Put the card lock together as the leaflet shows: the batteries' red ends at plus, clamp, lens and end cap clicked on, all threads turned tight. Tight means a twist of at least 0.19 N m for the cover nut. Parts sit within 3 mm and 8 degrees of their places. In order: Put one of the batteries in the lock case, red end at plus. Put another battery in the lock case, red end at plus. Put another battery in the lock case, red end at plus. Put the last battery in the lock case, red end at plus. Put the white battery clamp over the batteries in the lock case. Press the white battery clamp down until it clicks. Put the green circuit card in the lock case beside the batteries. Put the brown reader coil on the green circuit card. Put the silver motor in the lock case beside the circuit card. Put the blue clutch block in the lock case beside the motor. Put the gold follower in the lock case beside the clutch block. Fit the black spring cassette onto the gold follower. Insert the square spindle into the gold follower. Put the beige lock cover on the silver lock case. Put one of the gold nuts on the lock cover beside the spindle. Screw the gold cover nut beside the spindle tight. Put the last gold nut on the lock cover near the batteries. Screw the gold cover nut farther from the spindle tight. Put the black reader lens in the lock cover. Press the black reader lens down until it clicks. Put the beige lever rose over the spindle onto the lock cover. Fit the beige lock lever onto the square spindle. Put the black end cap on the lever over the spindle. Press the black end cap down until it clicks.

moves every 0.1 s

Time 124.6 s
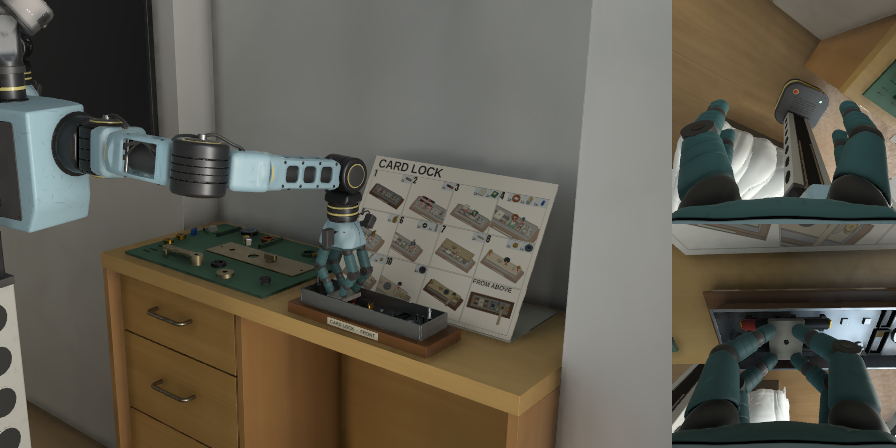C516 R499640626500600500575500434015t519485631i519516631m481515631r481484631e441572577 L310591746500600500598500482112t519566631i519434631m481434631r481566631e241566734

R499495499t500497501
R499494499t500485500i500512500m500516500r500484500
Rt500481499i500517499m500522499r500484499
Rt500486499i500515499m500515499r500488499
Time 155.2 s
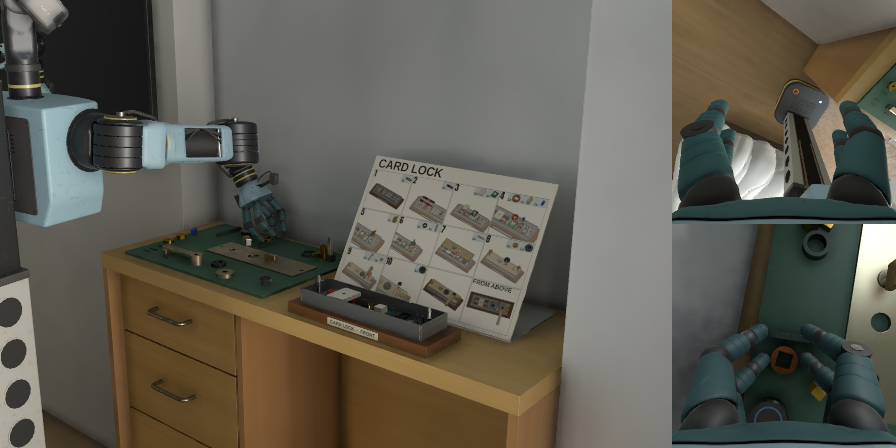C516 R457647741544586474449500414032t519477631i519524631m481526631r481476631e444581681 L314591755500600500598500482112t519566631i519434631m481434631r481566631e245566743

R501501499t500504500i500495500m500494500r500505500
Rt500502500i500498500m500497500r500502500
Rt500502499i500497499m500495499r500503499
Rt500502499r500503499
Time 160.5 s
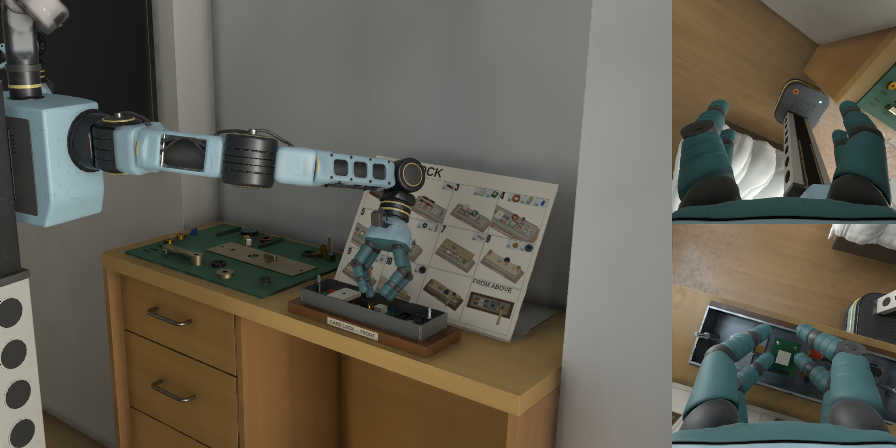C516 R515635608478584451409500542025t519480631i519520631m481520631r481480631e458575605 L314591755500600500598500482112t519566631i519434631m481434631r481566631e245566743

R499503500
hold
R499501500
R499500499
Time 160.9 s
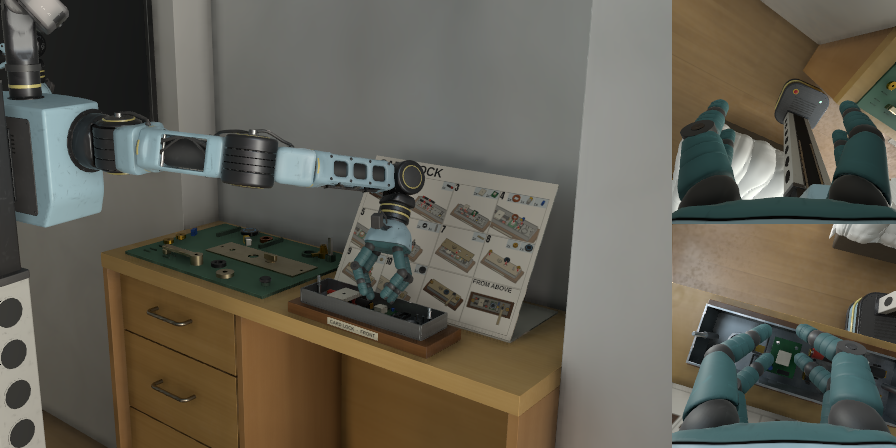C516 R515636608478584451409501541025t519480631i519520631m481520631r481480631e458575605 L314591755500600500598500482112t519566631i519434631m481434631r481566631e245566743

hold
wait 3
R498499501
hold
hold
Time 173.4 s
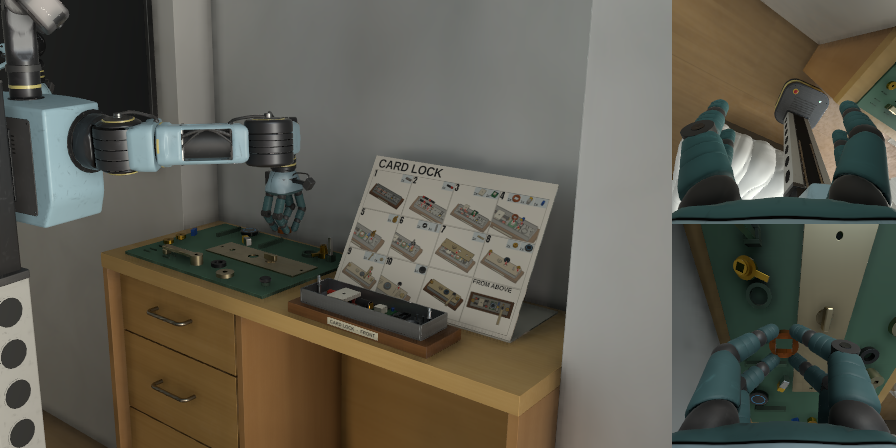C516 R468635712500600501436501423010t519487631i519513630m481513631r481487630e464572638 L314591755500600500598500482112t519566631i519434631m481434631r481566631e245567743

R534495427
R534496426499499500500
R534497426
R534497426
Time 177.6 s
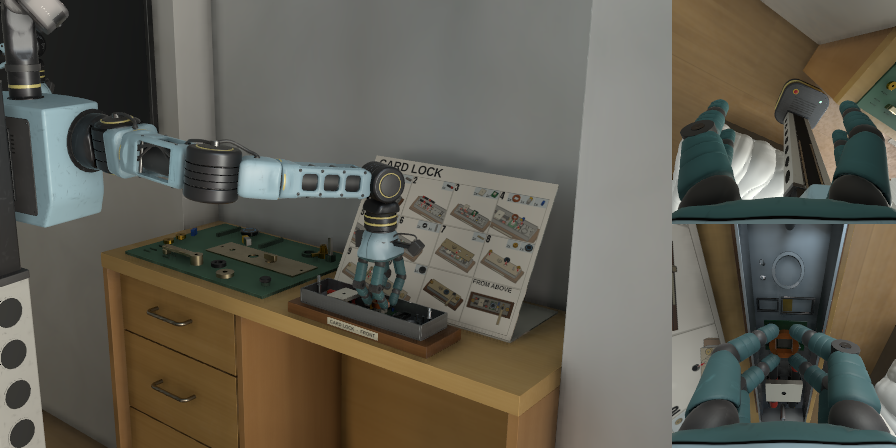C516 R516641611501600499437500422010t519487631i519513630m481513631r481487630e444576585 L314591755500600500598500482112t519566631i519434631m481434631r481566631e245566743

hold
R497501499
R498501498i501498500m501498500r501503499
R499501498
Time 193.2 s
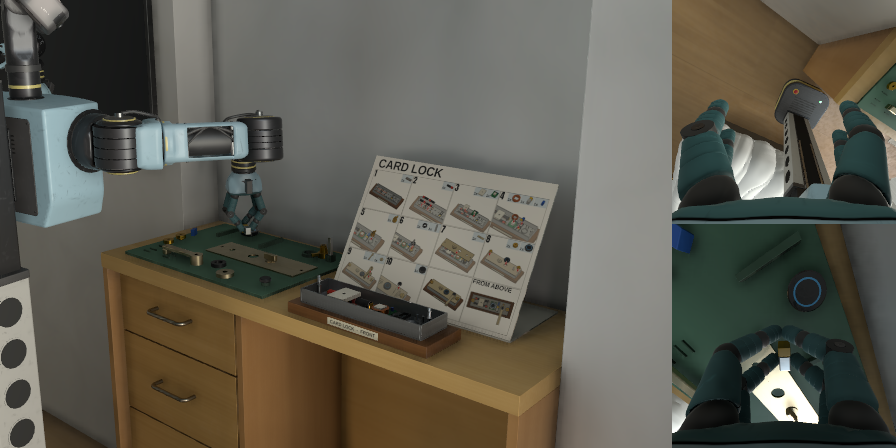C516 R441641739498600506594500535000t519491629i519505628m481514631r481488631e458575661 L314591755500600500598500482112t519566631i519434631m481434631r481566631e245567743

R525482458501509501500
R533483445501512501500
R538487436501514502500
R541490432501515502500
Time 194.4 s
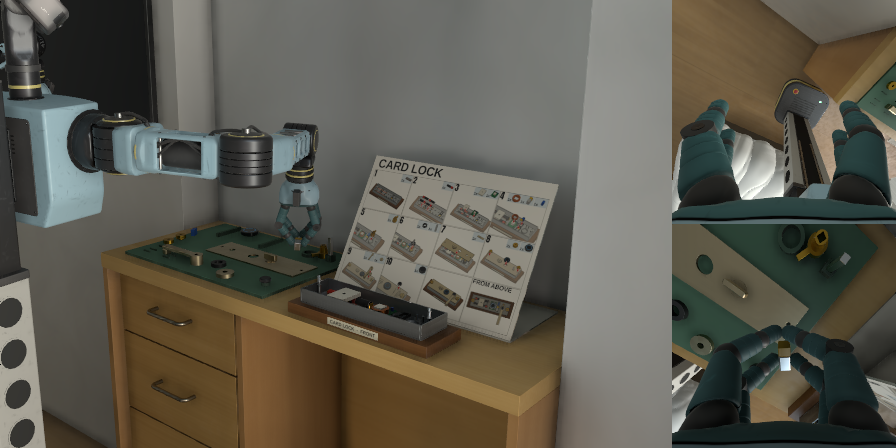C516 R478633680497599513599504489000t519491629i519505628m481514631r481488631e455574600 L314591755500600500598500482112t519566631i519434631m481434631r481566631e245567743

R541499431501515501500e473503460 Le500499500
R541499431501516501500e474504466
R540500431501516501500e476504471
R540500431501516500500e479503477
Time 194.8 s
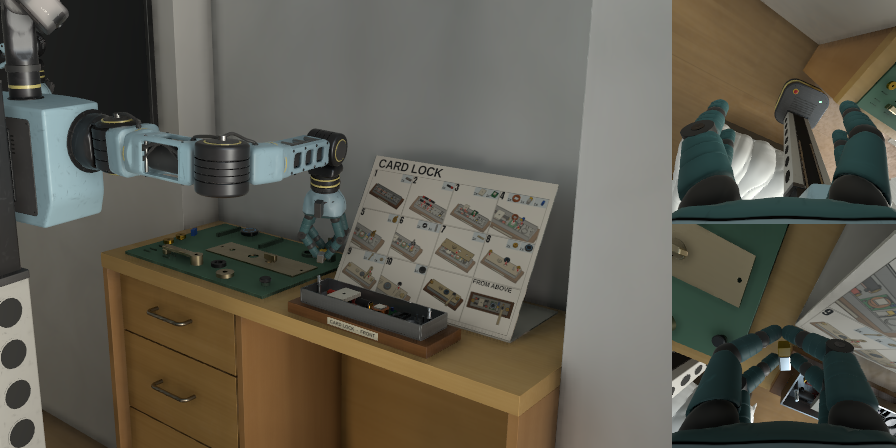C516 R491632658498599516596506472000t519491629i519505628m481514631r481488631e447575588 L314591755500600500598500482112t519566631i519434631m481434631r481566631e245566743

R540501431501515500500e481503481
R540501431502515500500
R540503431502516500500
R540503431501516500500
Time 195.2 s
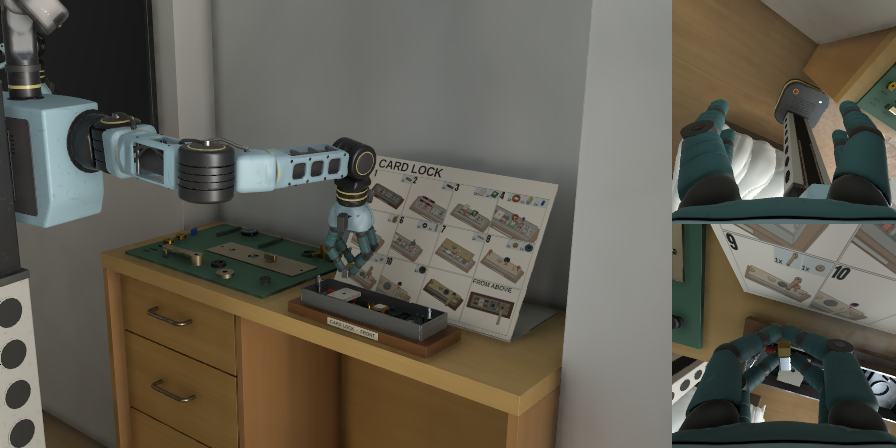C516 R505633636500598519589508456000t519491629i519505628m481514631r481488631e442575583 L314591755500600500598500482112t519566631i519434631m481434631r481566631e245566743

R540504431501516499500
R539505432501515499500e506502505
R535507439501514499500e509504508
R530508448501512499500
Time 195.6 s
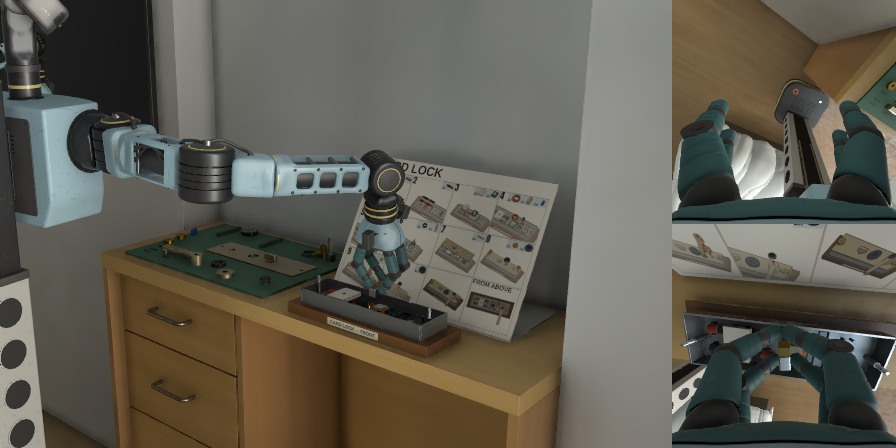C516 R518635615503598521581510442000t519491629i519505628m481514631r481488631e443576584 L314591755500600500598500482112t519566631i519434631m481434631r481566631e245566743

R521509463500508499500
R513508477499505499500
R507507488499503499500
R502506495
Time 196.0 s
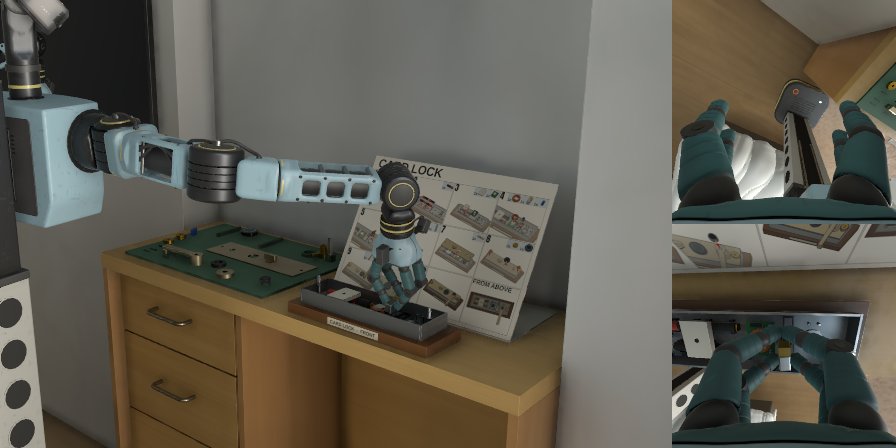C516 R524638605505598521576510436000t519491629i519505628m481514631r481488631e446576587 L314591755500600500598500482112t519566631i519434631m481434631r481566631e245566743

R500505498
R499504499
hold
R499501500
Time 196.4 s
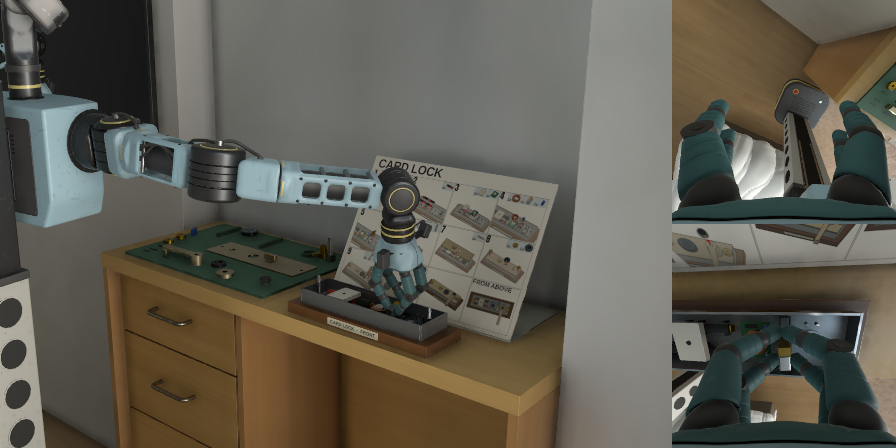C516 R524640605505598520576509435000t519491629i519505628m481514631r481488631e446576587 L314591755500600500598500482112t519566631i519434631m481434631r481566631e245566743

hold
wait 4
R498498501
hold
hold
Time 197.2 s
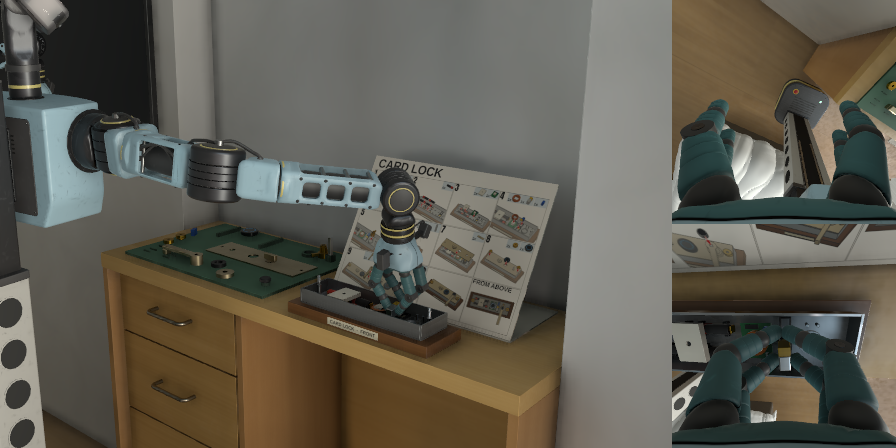C516 R524640605505598520576509435000t519491629i519505628m481514631r481488631e446576587 L314591755500600500598500482112t519566631i519434631m481434631r481566631e245566743

hold
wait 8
R498500500500501500500
R498501500501502500500
R498503499
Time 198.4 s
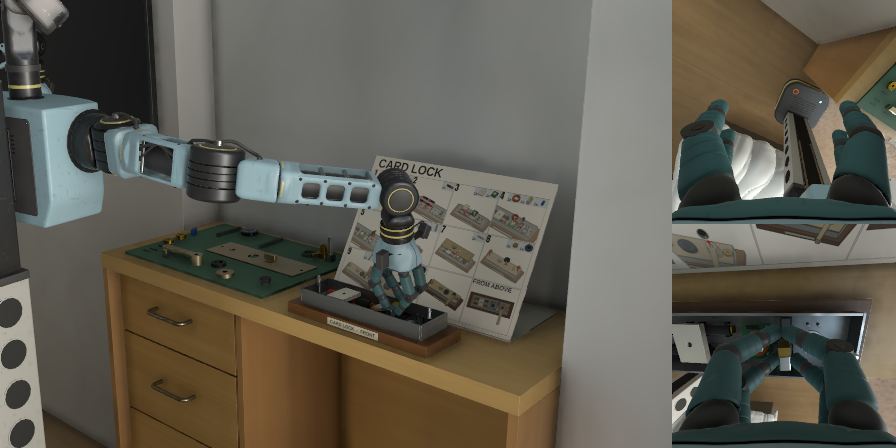C516 R524640605506598520575510434000t519491629i519505628m481514631r481488631e445576586 L314591755500600500598500482112t519566631i519434631m481434631r481566631e245566743

R499504499501502501500
R499504500
R499503500
R499502499
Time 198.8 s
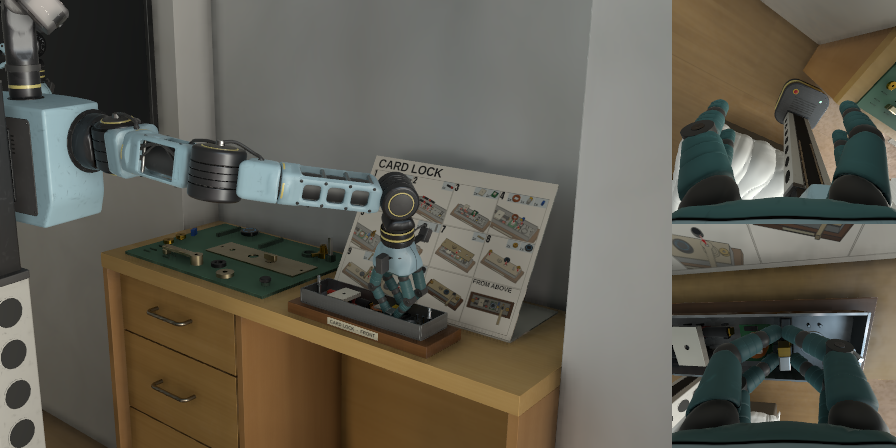C516 R524642605505598521574511433000t519491629i519505628m481514631r481488631e446576587 L314591755500600500598500482112t519566631i519434631m481434631r481566631e245566743

R499501498
R499500497
R499500496
R499500497498500499500
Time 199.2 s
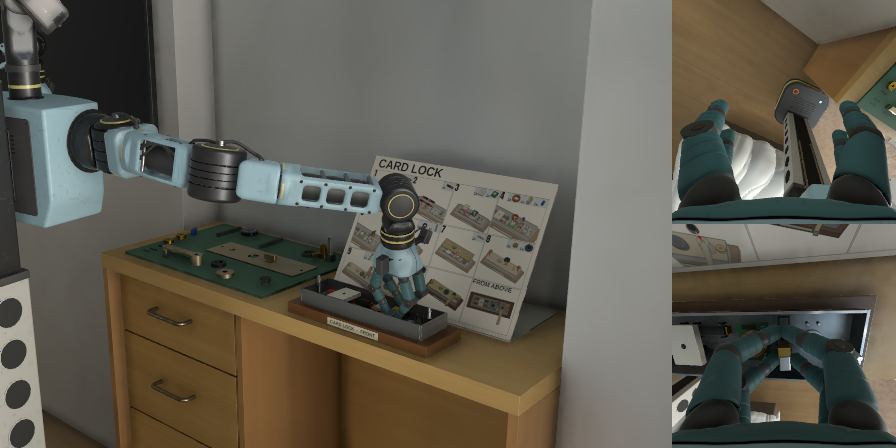C516 R524642604505598521574511433000t519491629i519505628m481514631r481488631e446576587 L314591755500600500598500482112t519566631i519434631m481434631r481566631e245566743

R499501499496500499500
R498501501494500498500
R498502502492500498500
R498503503491500498500
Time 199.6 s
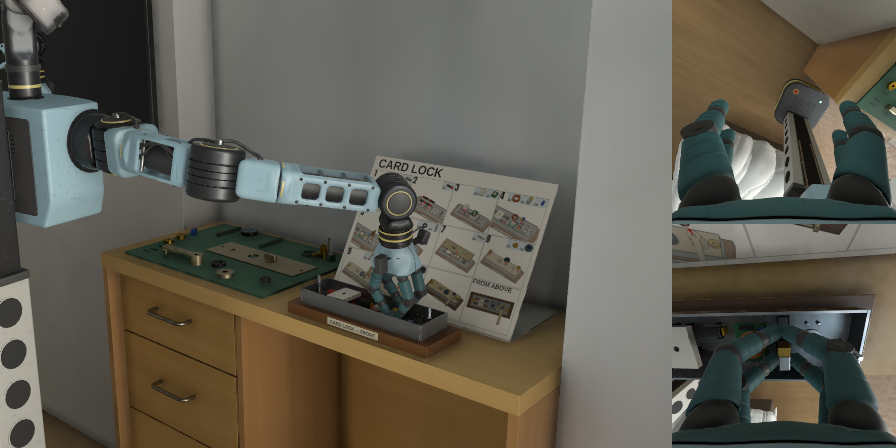C516 R524643605507599514574505433000t519491629i519505628m481513630r481488631e445576586 L314591755500600500598500482112t519566631i519434631m481434631r481566631e245566743

R499503504490500498500
R499501504493500498500
hold
hold
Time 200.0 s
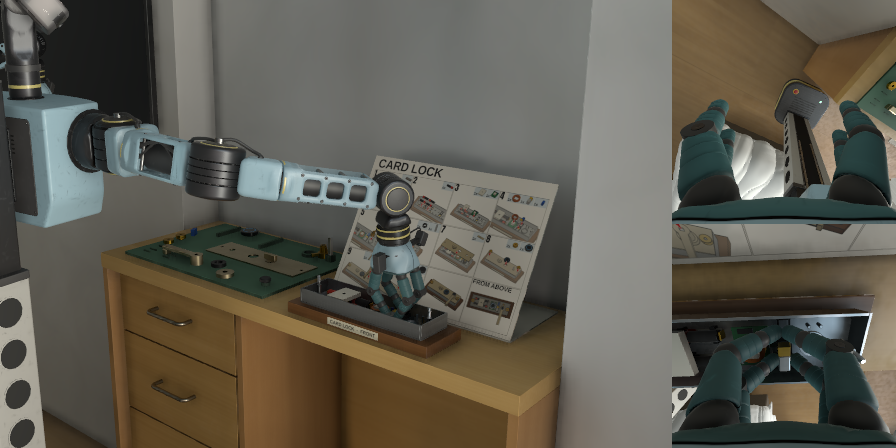C516 R524643605509599507574498433000t519491629i519505628m481513630r481488631e445575586 L314591755500600500598500482112t519566631i519434631m481434631r481566631e245566743

hold
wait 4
Ri500499500
Rt500497501i500503501m500496498r500505498
Rt500493502i500510503m500502500r500498500
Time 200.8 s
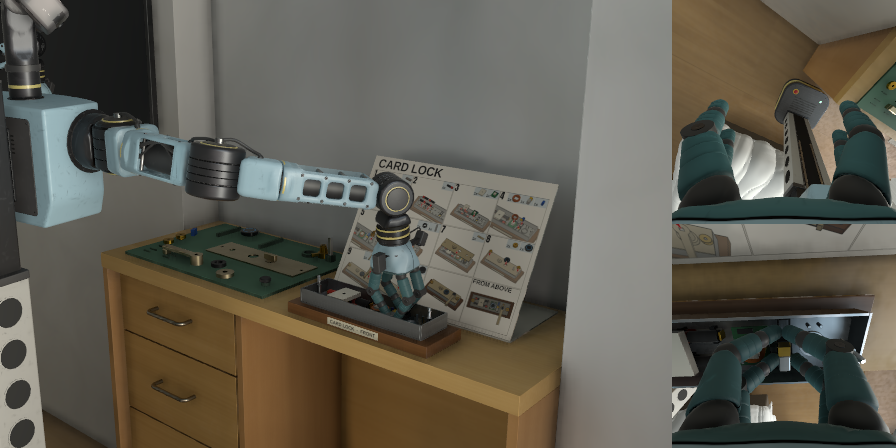C516 R524643605509599507574498433000t519490629i519506628m481514631r481488631e445575586 L314591755500600500598500482112t519566631i519434631m481434631r481566631e245566743

Rt500490502i500514503m500506500r500493500
Rr500493500
Rm500505500r500493500
Rm500502500r500492501
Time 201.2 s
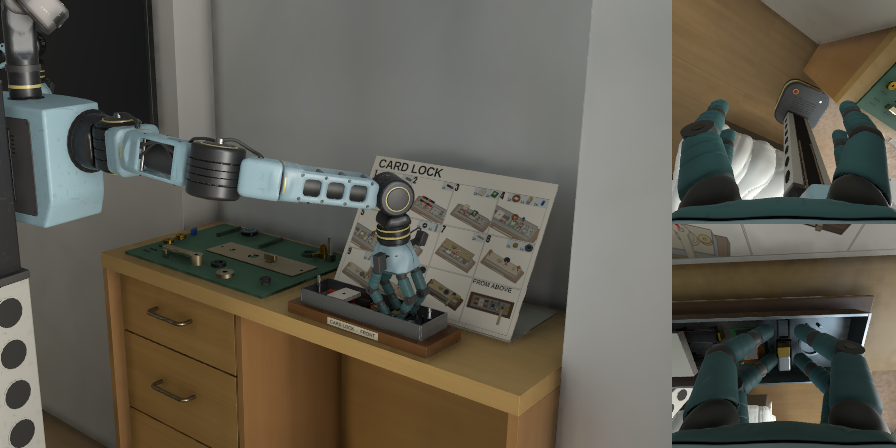C516 R524643605509599507574498433021t519482631i519519631m481519631r481484630e445575586 L315591754500600500598500482112t519566631i519434631m481434631r481566631e245566743

R498499500t500498500
Rr500492502
R497495500r500491502
R497489499t500498501r500490502
R496480499r500490503
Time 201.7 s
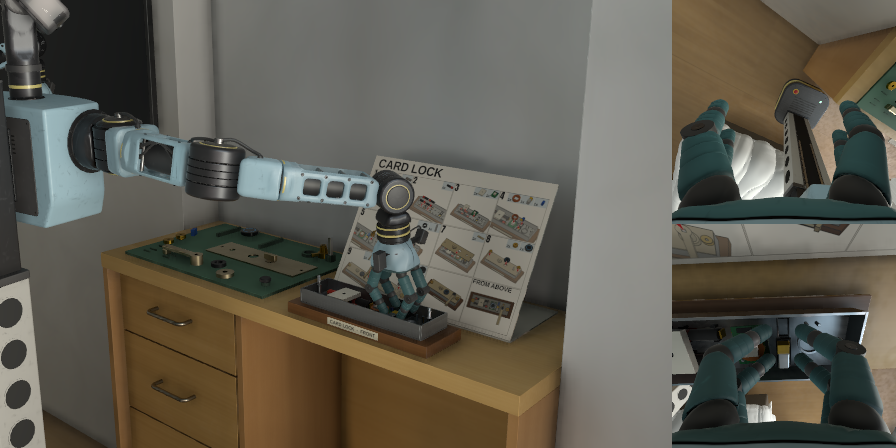C516 R524642605509599506574498433024t519480631i519519631m481520631r481480631e445575586 L315591755500600500598500482112t519566631i519434631m481434631r481566631e245566743

R496475499t500500501r500491502
R497479499t500501500r500499501
R498487498r500504499
Rr500506499
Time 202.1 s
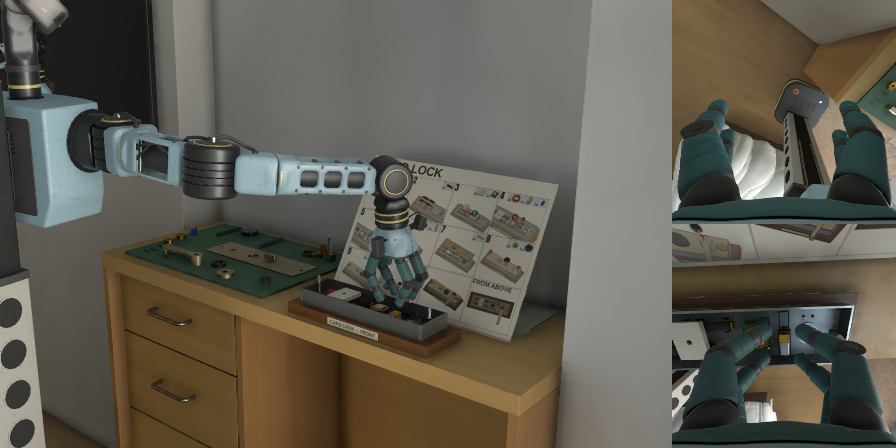C516 R523636605509599507574498433023t519480631i519519631m481520631r481477632e444574585 L314591755500600500598500482112t519566631i519434631m481434631r481566631e245566743

hold
hold
R490494512501498499500t500501499i500499500
R480490525501496499500t500505498i500494498m500494498r500507498e489503490
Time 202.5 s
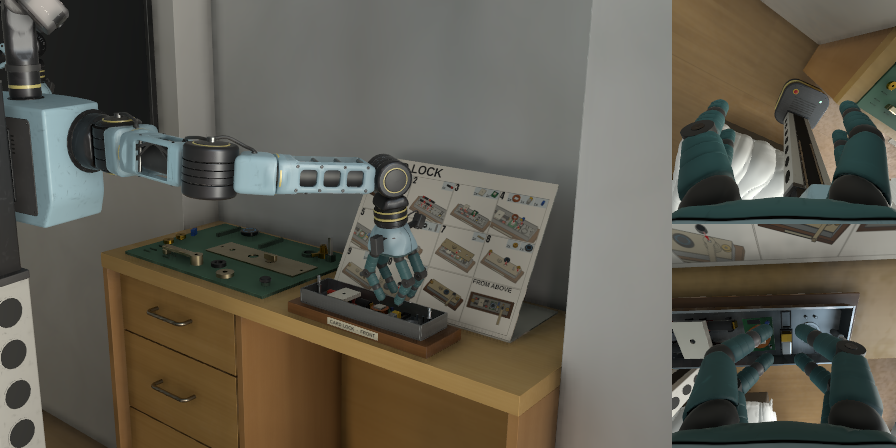C516 R522635606509599507574498433022t519481631i519519631m481520631r481480631e444574584 L315591755500600500598500482112t519566631i519434631m481434631r481566631e245566743

R468488542502493498500t500502500i500498500m500498500r500502500
R459489553503492498500t500504499i500493498m500494498r500508498
R453492561504491498500t500509497i500487495m500487496r500514495
R450494565504490498500t500499501i500502501m500501501r500499501e488502491
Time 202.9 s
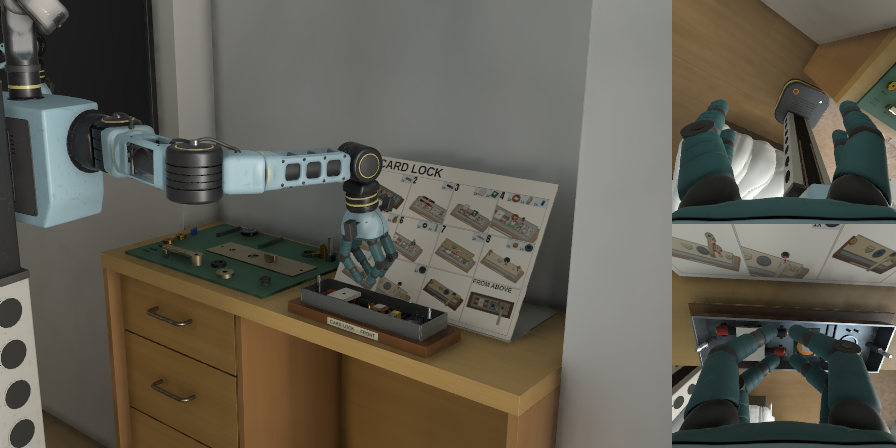C516 R510632623511599510580497440006t519488629i519510628m481511628r481490628e438574579 L314591755500600500598500482112t519566631i519434631m481434631r481566631e245566743

R449495566504490499500i500505502e492503494
R448496567505490499500e497504498
R449497566505490499500r500495501
R449497566505490499500t500499500
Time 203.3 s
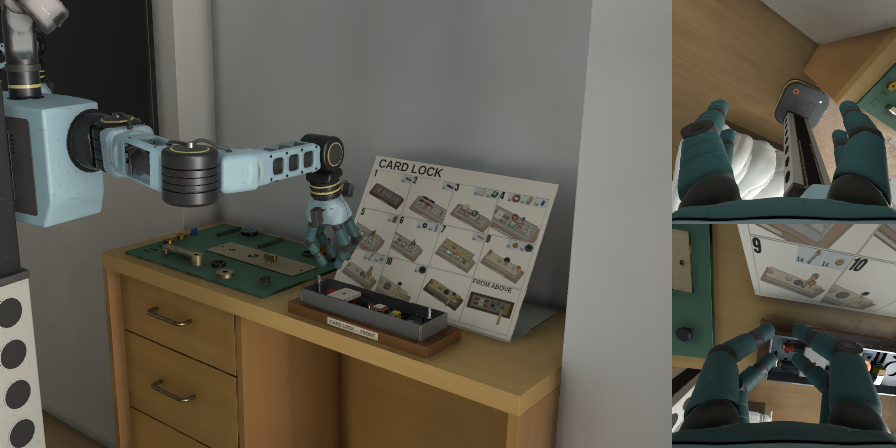C516 R493631645512598516586497449018t519483631i519517631m481517631r481483631e436575578 L314591755500600500598500482112t519566631i519434631m481434631r481566631e245566743

R449498566505490499500
R449498566505490499500
R449499567505490499500e522502520
R449499566505490499500
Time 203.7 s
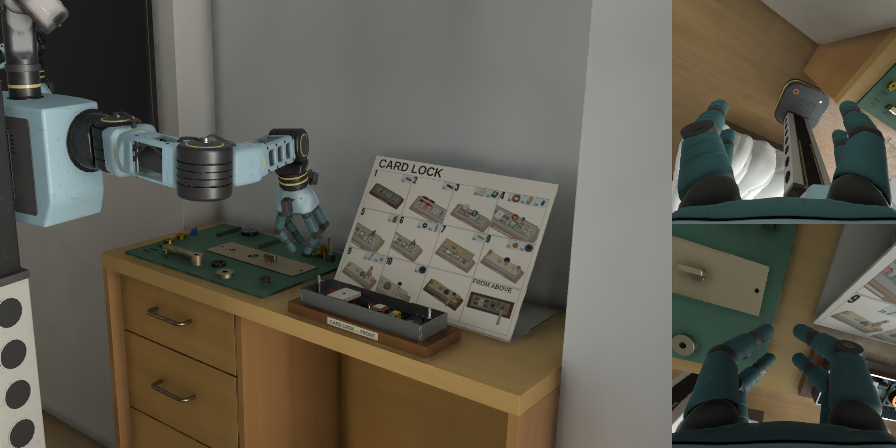C516 R477630667512597521591498459019t519482631i519517631m481517631r481482631e442574583 L314591755500600500598500482112t519566631i519434631m481434631r481566631e245566743

R449499567505490499500
R450499566505490499500
R449500566505490500500
R449500566506489500500
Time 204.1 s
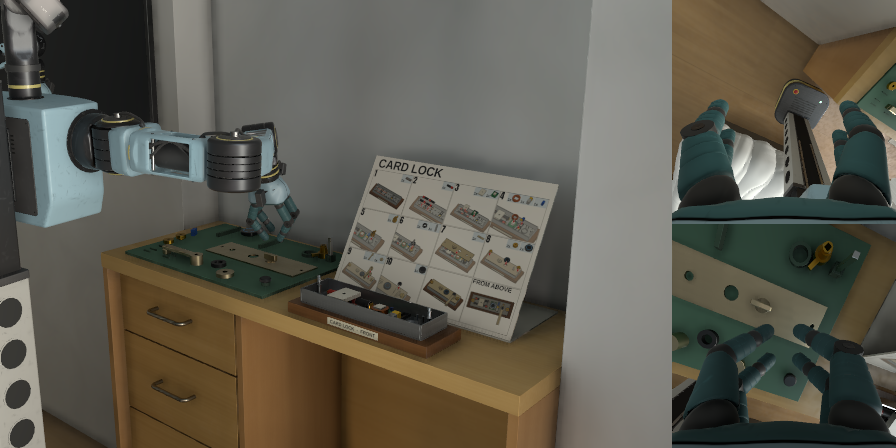C516 R461630688511596527595498469019t519482631i519517631m481517631r481482631e452574595 L314591755500600500598500482112t519566631i519434631m481434631r481566631e245566743

R449500566506489500500
R449501566506490500500
R449501566505490500500e523498572
R448501566505490500500e517498575
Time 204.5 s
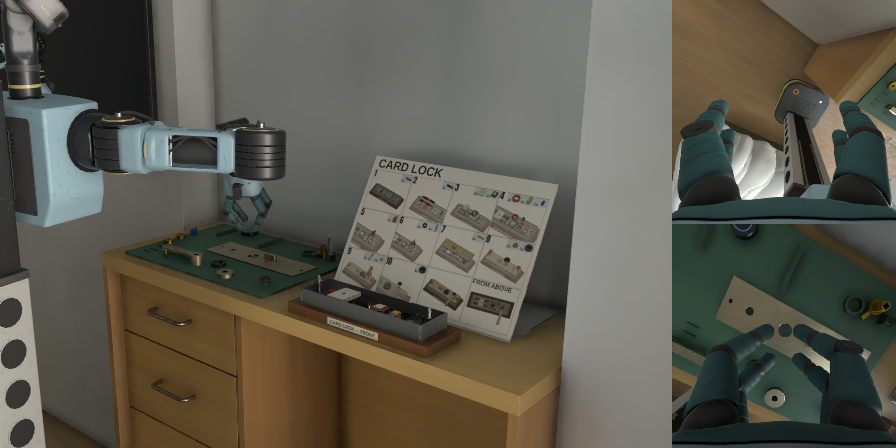C516 R445631710508594532598499480019t519482631i519517631m481517631r481482631e462574616 L314591755500600500598500482112t519566631i519434631m481434631r481566631e245566743

R449502566506490500500e510498577
R449502566506490500500e502499577
R449503566506490500500
R449502566506489500500
